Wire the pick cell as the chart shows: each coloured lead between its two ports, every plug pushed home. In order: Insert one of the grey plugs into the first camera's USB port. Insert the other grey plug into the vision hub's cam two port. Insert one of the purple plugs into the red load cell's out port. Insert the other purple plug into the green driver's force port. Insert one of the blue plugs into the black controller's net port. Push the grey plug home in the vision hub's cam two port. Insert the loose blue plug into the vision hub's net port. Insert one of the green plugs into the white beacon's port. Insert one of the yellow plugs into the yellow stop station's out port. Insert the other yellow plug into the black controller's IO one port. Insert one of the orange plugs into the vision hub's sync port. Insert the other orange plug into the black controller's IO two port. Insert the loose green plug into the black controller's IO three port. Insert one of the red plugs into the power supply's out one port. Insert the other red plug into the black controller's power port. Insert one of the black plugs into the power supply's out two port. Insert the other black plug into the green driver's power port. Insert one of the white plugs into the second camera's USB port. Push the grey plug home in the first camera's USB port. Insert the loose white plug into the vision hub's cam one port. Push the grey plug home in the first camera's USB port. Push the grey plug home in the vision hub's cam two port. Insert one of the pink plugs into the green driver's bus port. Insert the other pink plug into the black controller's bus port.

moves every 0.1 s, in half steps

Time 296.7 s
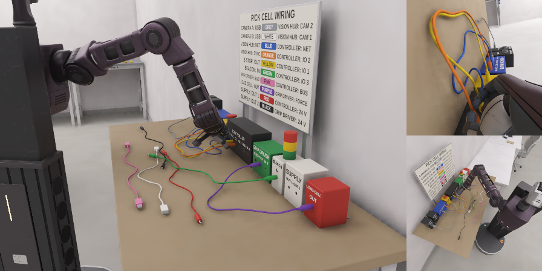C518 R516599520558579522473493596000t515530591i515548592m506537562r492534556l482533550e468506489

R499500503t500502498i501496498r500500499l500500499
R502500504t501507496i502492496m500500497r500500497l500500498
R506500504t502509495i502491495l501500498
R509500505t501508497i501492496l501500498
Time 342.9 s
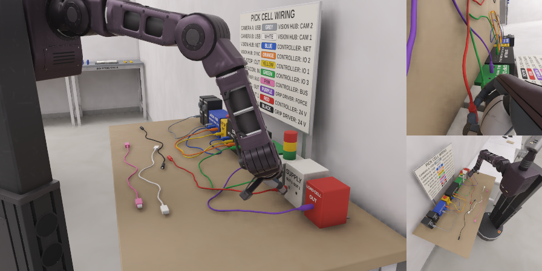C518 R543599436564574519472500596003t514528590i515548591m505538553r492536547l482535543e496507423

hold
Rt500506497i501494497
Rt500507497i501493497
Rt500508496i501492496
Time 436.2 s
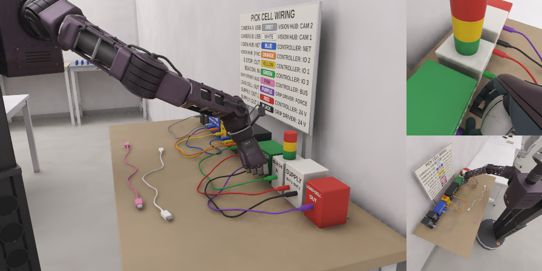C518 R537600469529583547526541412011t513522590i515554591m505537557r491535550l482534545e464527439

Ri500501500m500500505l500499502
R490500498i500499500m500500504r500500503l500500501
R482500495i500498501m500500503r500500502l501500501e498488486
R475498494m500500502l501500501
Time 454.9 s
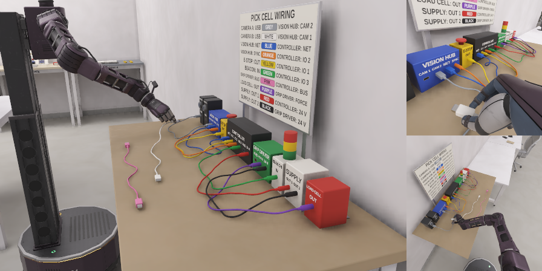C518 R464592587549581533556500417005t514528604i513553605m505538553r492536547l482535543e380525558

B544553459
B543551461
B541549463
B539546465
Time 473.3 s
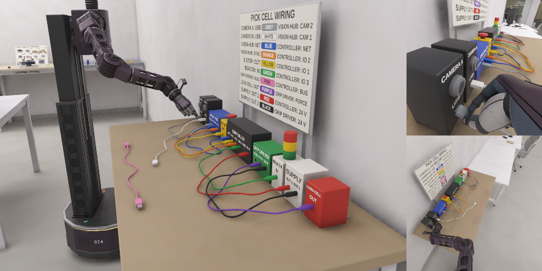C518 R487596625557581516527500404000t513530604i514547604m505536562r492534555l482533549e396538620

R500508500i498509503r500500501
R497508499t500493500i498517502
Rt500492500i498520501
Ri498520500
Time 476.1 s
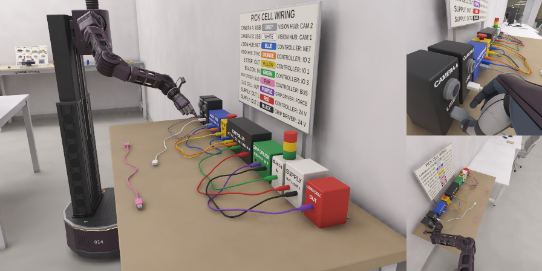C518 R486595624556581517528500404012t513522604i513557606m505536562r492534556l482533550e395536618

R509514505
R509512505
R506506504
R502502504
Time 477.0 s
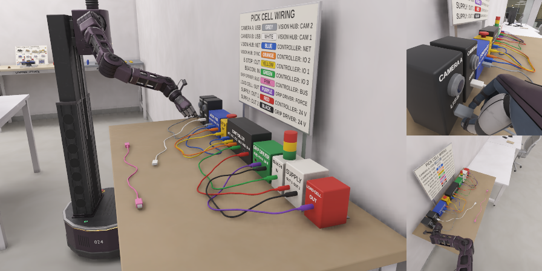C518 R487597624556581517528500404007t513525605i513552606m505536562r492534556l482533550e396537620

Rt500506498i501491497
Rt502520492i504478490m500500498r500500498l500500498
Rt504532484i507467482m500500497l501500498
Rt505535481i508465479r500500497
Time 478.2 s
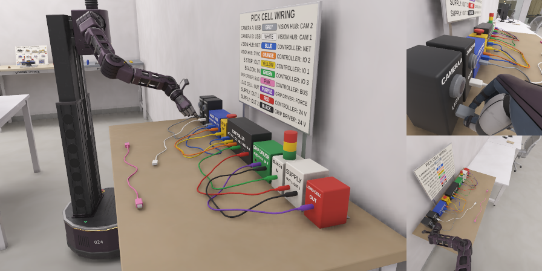C518 R488597625556581514520503402003t510528603i513551605m506537555r492533549l482533544e398539622

R517500512i508465479m500500498r500501498l500501499
R519500513
R520500515502500499500
Rt511531483m500501499r499501499l500501499
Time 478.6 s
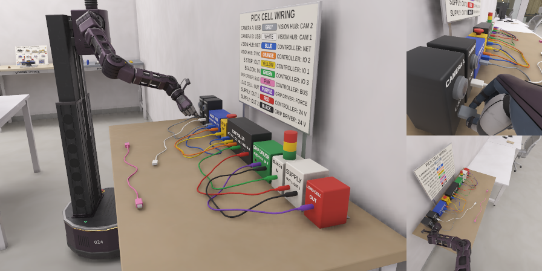C518 R489597625556581514519503402002t507530603i513552606m506537553r492534548l482534543e399539624

R517502512
hold
hold
R507500506497488497500e497490488
R500500500494480496500t510524490i506472486r500501500
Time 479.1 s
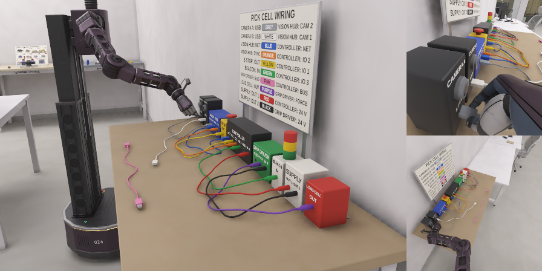C518 R489597625556581514520503402002t507530603i513552606m506538553r491535547l482535543e400539623

R499500498495482498500t503509498i501489497
R501500502497490499500t498500500i500501500r500499500
Rt498498499i500504500r500499500
Rt499497499i500505500
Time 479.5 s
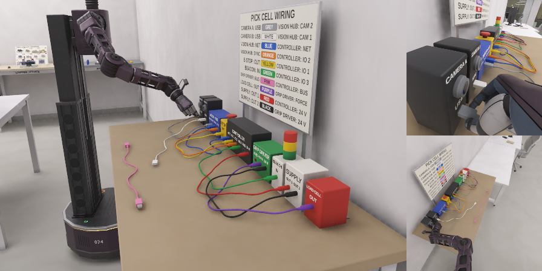C518 R489597625556581517528500404006t507527603i513554606m506538553r492535547l482535543e398537621

Rt502495500i500504499m500498503r500500503l500499501
Rt504495501i500502499m500499503r500499503l500499504
Rt504497502m500500505r500499506
R496498502t503499501i500499500m500500505
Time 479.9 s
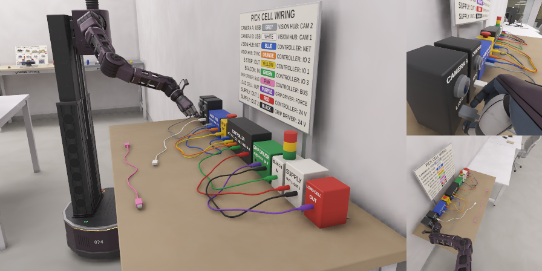C518 R489597625556581517528500404013t511522604i513558605m506537556r492534551l482533546e398537621

R488486499m500500505l501499504
R480472494m500500504r500500502
R467456491
R461450491r500500501
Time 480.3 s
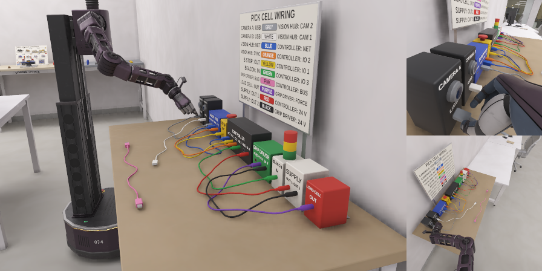C518 R486593624556581516528500404012t512522604i513557605m506537561r492533554l482532549e395535617

R462454493
R473464494r500500501
R486480498
hold
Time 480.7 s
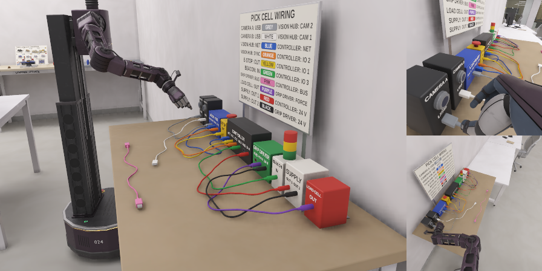C518 R480586622556581517528500404012t512522604i513557605m506537562r492533555l482532550e390530612

hold
R499500503
hold
hold
hold
R499498503
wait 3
B499499501
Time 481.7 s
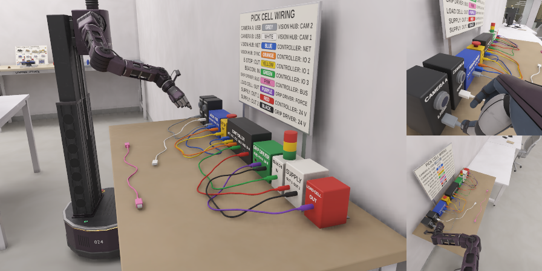C518 R480586622556581517528500404012t512522604i513557605m506537562r492533556l482532550e390530611

B496496505
B491490511
B486484518
B482479525
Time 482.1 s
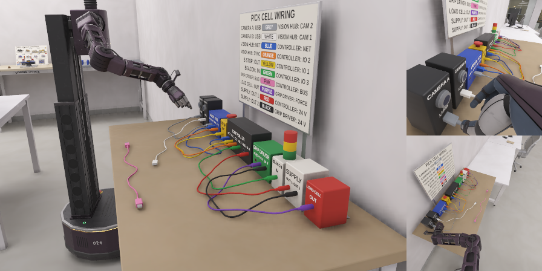C518 R480586623555581518531500405012t512522604i513557605m506537562r492533556l482532550e390530609

B478474530
B474469536
B469464542
B466460546
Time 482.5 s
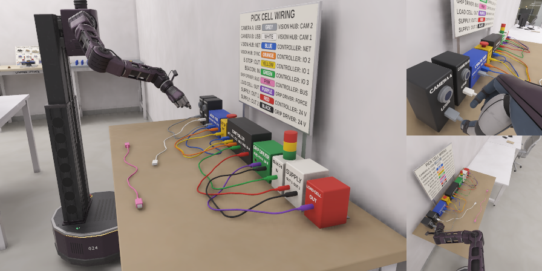C518 R479586624553581524540500408012t512522604i513557605m506537562r492533556l482532550e391530602

B463455550
B461452554
B458449558
B455445562
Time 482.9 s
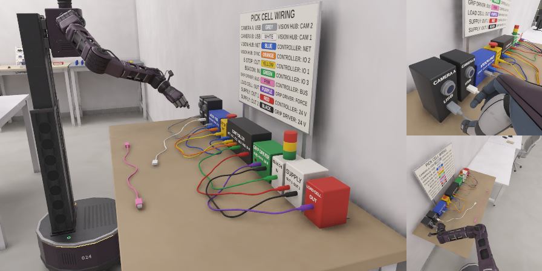C518 R476586625549581531554500416012t512522604i513557605m506537562r492533556l482532550e393530590

B454443564
B453441566
B452440567
B452440568
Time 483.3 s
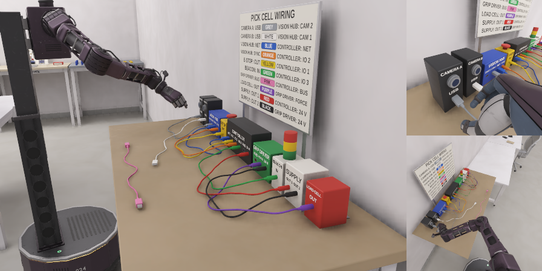C518 R473586626543581540568500427012t512522604i513557605m506537562r492533556l482532550e398530576

R499500503 B452440569
B453441567
B453442565
B454443563
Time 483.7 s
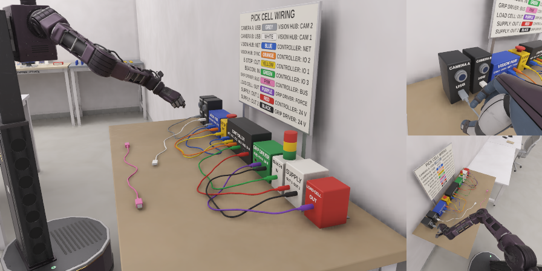C518 R470586626534581548581500442012t512522604i513557605m506537562r492533556l482532550e406530563

B456446561
B458449558
B460451556
B463455551
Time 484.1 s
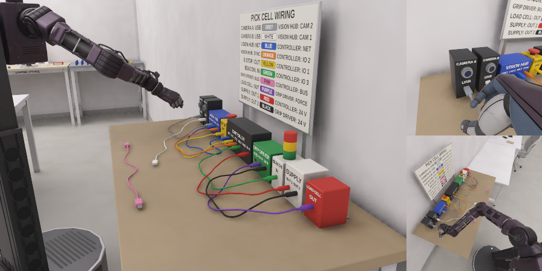C518 R467586626525581553590500456012t512522604i513557605m506537562r492533556l482532550e414530553

B466459546
B469463542
B473468537
B477473531
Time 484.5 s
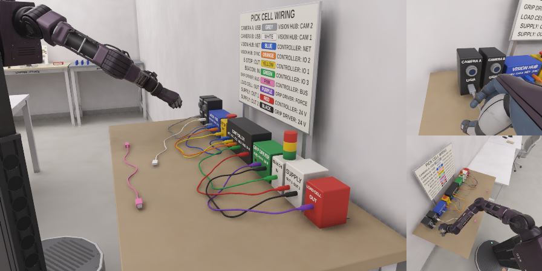C518 R465586626519581555595500468012t512522604i513557605m506537562r492533556l482532550e422530546

B481479525
B486484519
B491489513
B495495507
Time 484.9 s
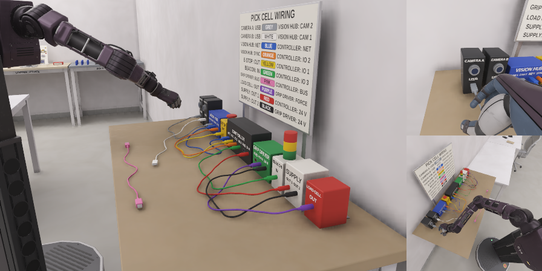C518 R464586625515581556596500473012t512522604i513557605m506537562r492533556l482532550e426530544

hold
hold
hold
hold
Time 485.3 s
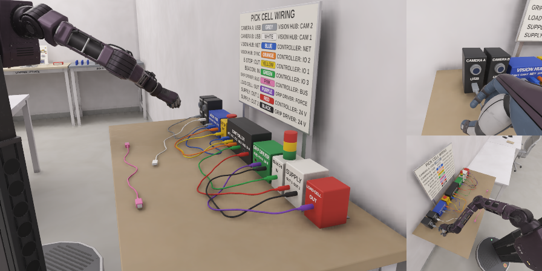C518 R463586626515581556597500474012t512522604i513557605m506537562r492533556l482532550e426530544

hold
hold
hold
R494492472490500502500t501498500i500502500
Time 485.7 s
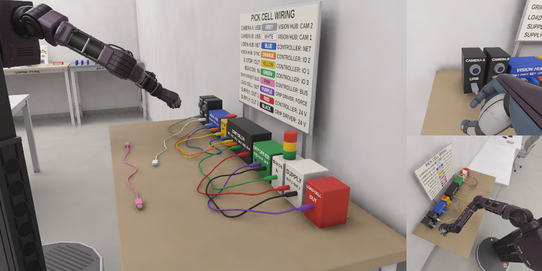C518 R464586626515581556596500474012t512522604i513557605m506537562r492533556l482532550e426530543

R493484442480498505500
R490476406470496507500
R490474384465494509500t500499500
R486476372460492509500
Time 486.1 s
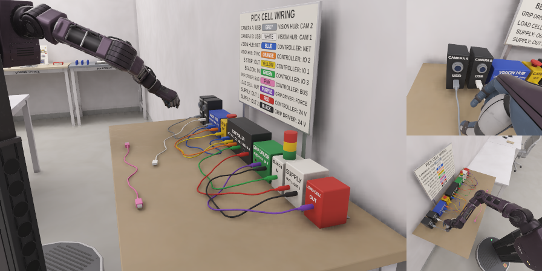C518 R462583610511590543597500476015t513520604i513559605m506537562r492533556l482532550e428520534

R486478372458490510500
R486482371456490509500
R486486371456490509500
R487494368456490509500
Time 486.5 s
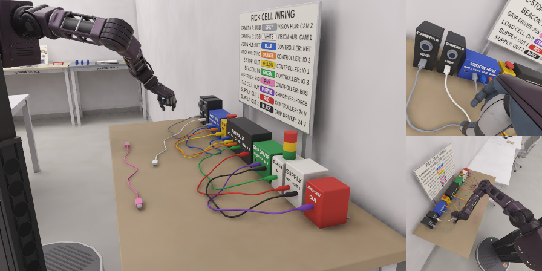C518 R460579585504598518598499482015t513520604i513559605m506537562r492533556l482532550e429503523

R487500370456490509500
R487506370455490507500
R486512371457490506500
R486520372456492504500
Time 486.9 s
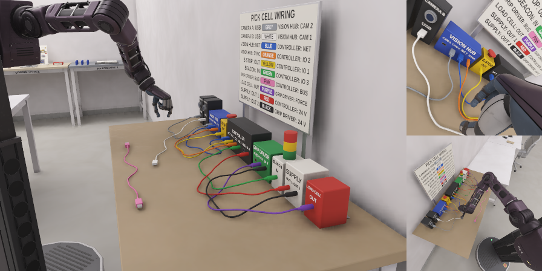C518 R457581559499599490599500489015t513520604i513559605m506537562r492533556l482532550e427490518

R485526375458492504500
R486530377458490504500
R486534377458490504500
R486538377457492502500
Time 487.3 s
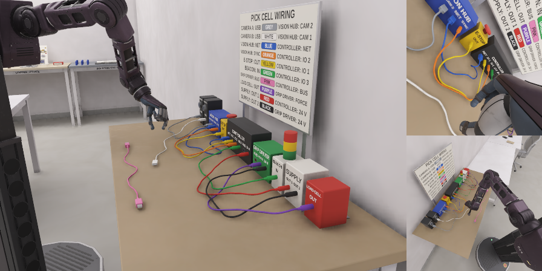C518 R455586534498593463600500495015t513520604i513559605m506537562r492533556l482532550e427487517

R486540381459492501500
R489534402468492501500
R491526425476494500500
R494514461487498499500
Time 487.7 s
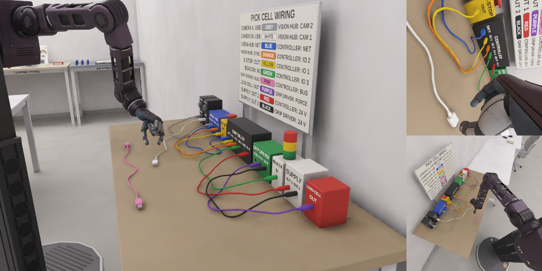C518 R453592514500583444600500500015t513520604i513559605m506537562r492533556l482532550e427491517

hold
hold
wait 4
R499500503
hold
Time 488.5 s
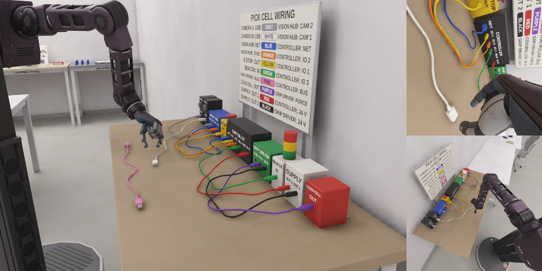C518 R453593512500581441600500500015t513520604i513559605m506537562r492533556l482532550e427493517

hold
R499498503
hold
R499500503
R503510501498498501500
R506522499498496501500
R508534494
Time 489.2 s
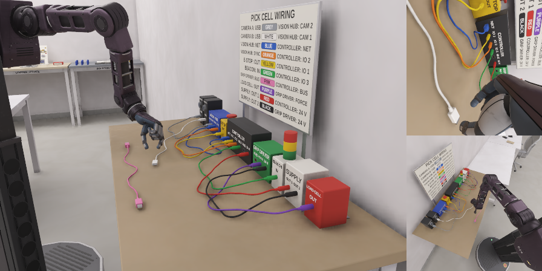C518 R453595512500581441600500501015t513520604i513559605m506537562r492533556l482532550e427495517

R508540490500496500500
R506536489
R504528489
R500520491
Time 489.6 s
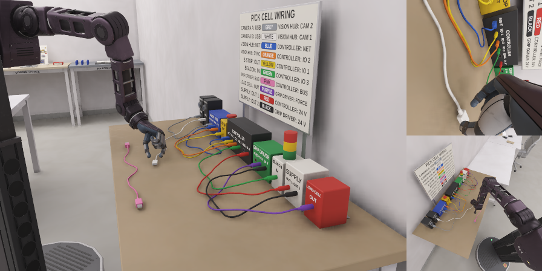C518 R455602510501581441600501503015t513520604i513559605m506537562r492533556l482532550e426501517

R500516491
R498514490
R499512492
R498508495
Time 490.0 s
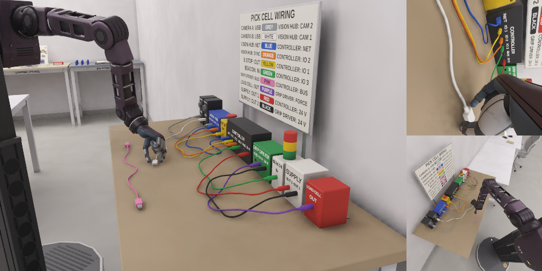C518 R455605508501581441600501503015t513520604i513559605m506537562r492533556l482532550e426503517

hold
hold
R500502500t501505500i500496500
hold
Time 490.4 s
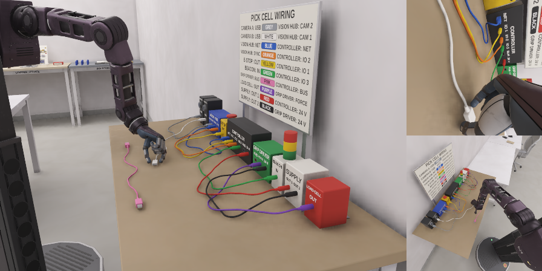C518 R455605508502581441600500503014t512520604i513558605m506537562r492533556l482532550e426504517

hold
Rt501504500i501496500
Rt501504500i501495500
Rt501504500
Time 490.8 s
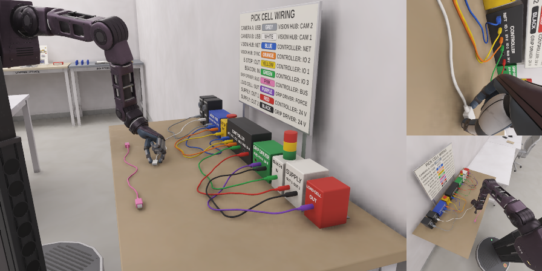C518 R455605507502581441600500503008t512525604i513556606m506537562r492533556l482532550e426504517

R496502502500500500500t501504500i501494500
R496502502t501504500i501494500
Rt500501499i500497499
Rt501506498i501492497r500501499
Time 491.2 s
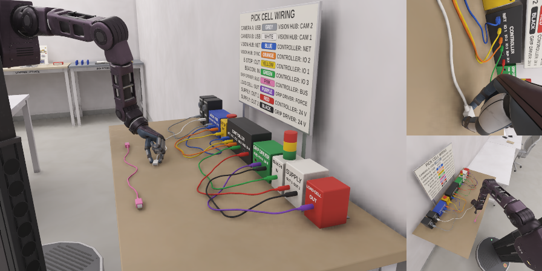C518 R455605507502581441600500503006t512527605i512554606m506537562r492533556l482532550e426504517

Rt501511496i502487495m500500497r500500498l500500498
Rt502513496i503485495r500500497
Rl501500498
Ri502487496m500500497r500500498l501501498
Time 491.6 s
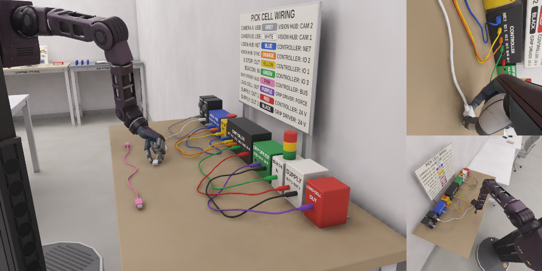C518 R455605507502581441600500503004t513528604i513553605m506537559r492533553l482532548e426504517

Rr500500498
Rt501512496m500500497r500500498l500500498
hold
Rm500500498r500500498l500500498
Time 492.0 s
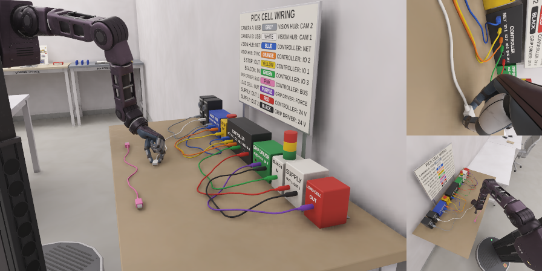C518 R455605507502581441600500503004t512528604i513553605m506537556r492533551l482533545e426504517

R499488507t502516494i503482493m500500498r500500498
R503462516t502518494i503481493m500500498
R508438532500492500500t502515495i503484494m500500498r500501498l500501499
R507426550500480500500t501509497i502490497m500501498
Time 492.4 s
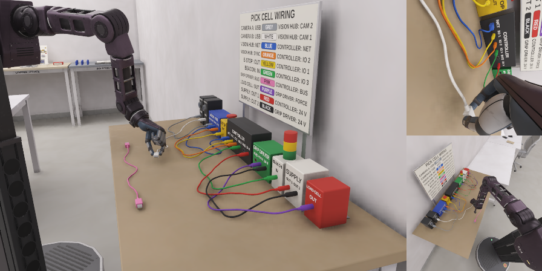C518 R456598511504581441600500506004t512528604i513552605m506537553r492534548l482534544e427498517

R502434558500464500500i501491497l500501499
R497452556500450500500t501511497i501489497r500501499l500501499
R491470552500442500500t502513496i502487496
R489480549500438500500t502515495i503485495
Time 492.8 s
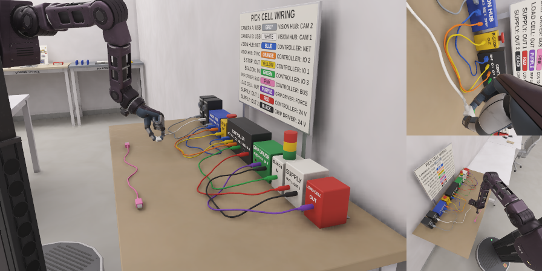C518 R456589522522581445593500538005t513528604i513552605m506538552r492535547l482535543e427489517

R489484549500436500500t502516494i503483493r499501499
R489490549500436500500t502518493i503481492
R489494549500438500500
R489500549500438500500i503482493r500501500
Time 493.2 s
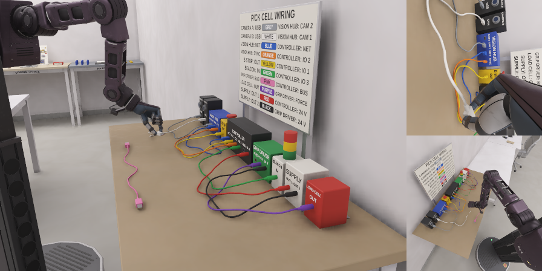C518 R455587531543580459569500572004t513528604i513552605m506538552r491536547l482535543e427486517

R491504548500436500500
R491510548501438502500
R491514548501436502500
R493518547501438502500
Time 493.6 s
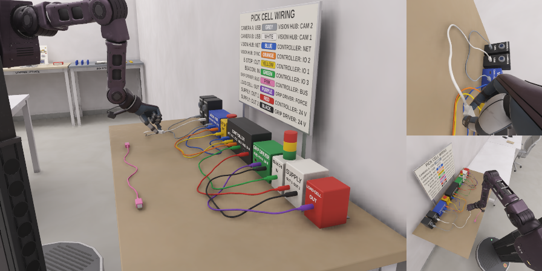C518 R454589541555581479534501594004t513528604i513552605m506538552r492536547l482535543e427486517

R492518541500442500500
R493516534500454500500
R495510522500470500500
R497504512500486500500t502516494i503485494
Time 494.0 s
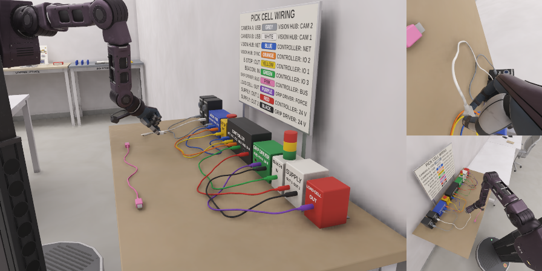C518 R454592547559581495508501600004t513528604i513552605m506538552r492536547l482535543e427489517

Rt501510497i502490497
Rt501508498i501492498
hold
B500499501
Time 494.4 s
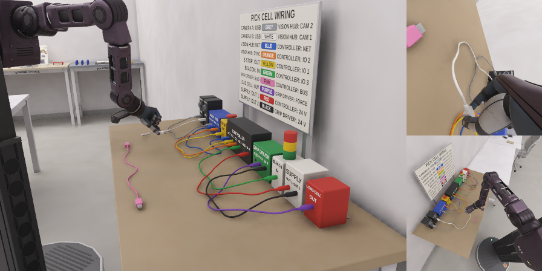C518 R454592547559581495507501600005t513528604i513553606m506538552r492536547l482535543e427489517

B501494509
B502484525
B504473543
B505463557
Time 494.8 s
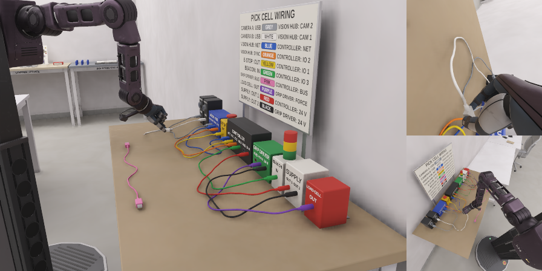C518 R461592556559581500499501600005t513528604i513553606m506538552r492536547l482535543e434489522

B507457567
B507456570
B507458567
B506464557
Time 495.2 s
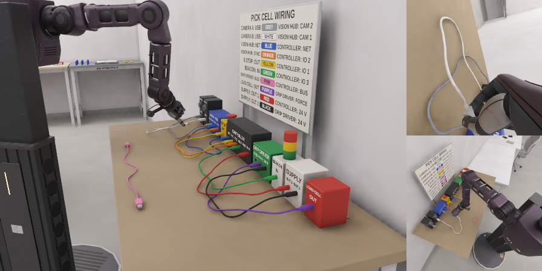C518 R476592578558581511480501598005t513528604i513553606m506538552r492536547l482535543e456489540

B505471545
B503483527
hold
hold
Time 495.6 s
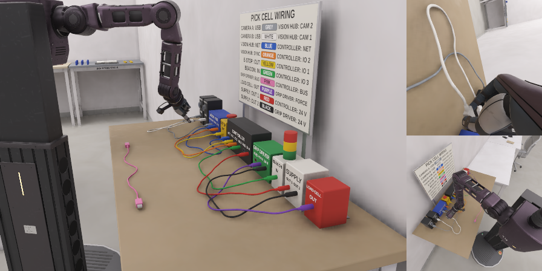C518 R480592588557581515473501596005t513528604i513553606m506538552r492536547l482535543e465489550

hold
hold
hold
hold
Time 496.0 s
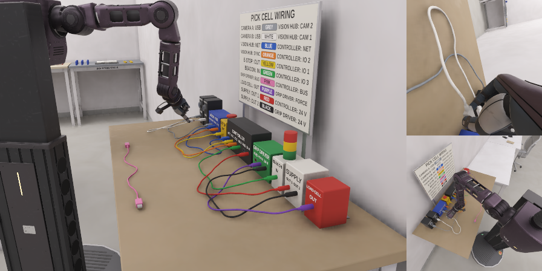C518 R480592587557581515473501596005t513528604i513553606m506538552r492536547l482535543e464489550

hold
hold
hold
hold
hold
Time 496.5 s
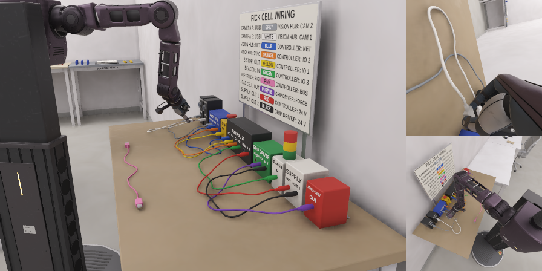C518 R479592587557581515473501596005t513528604i513553606m506538552r492536547l482535543e464489550

R508504503
R518506505503500501500
R533512509503500503500
R537514510504500505500
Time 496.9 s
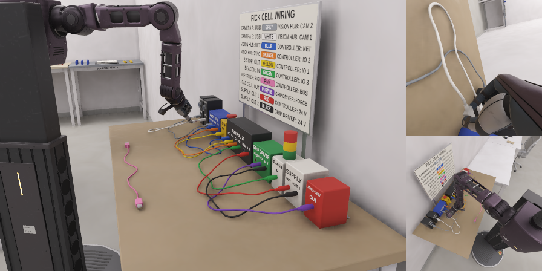C518 R483593588556581516473499596005t513528604i513553606m506538552r492536547l482535543e464491550

R535512510503500503500
R526508508503500503500
R511504506
hold
